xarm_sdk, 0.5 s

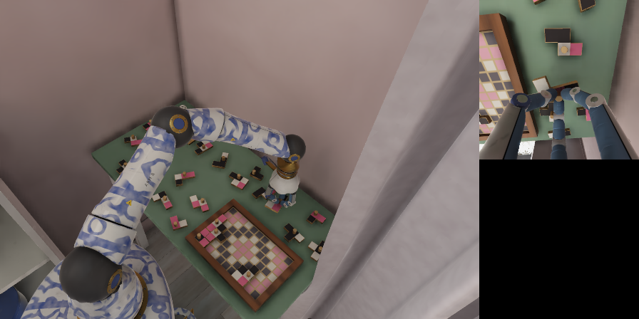R 382 -451 832, 1 0 -100, 9 -100 0, 7, tips 0 -12 146, 10 6 146, -9 5 146. Base. Camera -230 -248 1784, 64 -7 -77, -7 -100 3
arm.set_servo_cartesian([382.2, -451.2, 832.2, 179.8, -0.4, 5.2])
arm.set_gripper_position(43)
arm.move_thumb(0.0, -12.1, 145.8)
arm.move_index(10.3, 6.0, 145.7)
arm.move_middle(-9.5, 5.0, 146.0)
base.move(0.0, 0.0, 0.0)

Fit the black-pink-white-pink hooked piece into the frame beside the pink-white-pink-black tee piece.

arm.set_servo_cartesian([372.9, -369.7, 833.7, 180.3, 0.2, 52.1])
arm.set_gripper_position(0)
arm.move_thumb(0.0, -5.0, 142.1)
arm.move_index(1.2, 1.4, 140.5)
arm.move_middle(-0.2, -0.3, 140.7)
base.move(0.1, 0.0, 0.0)
